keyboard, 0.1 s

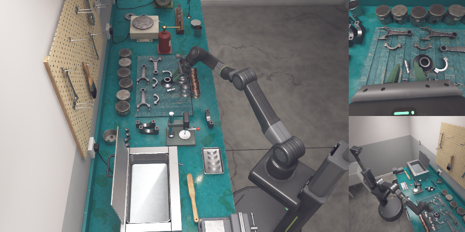R 19 1456 1478, -60 79 -11, -19 -1 98, 38. Camera 1576, 1 78 62, 100 -1 0

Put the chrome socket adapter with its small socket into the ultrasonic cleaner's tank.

> d1 f8 w1
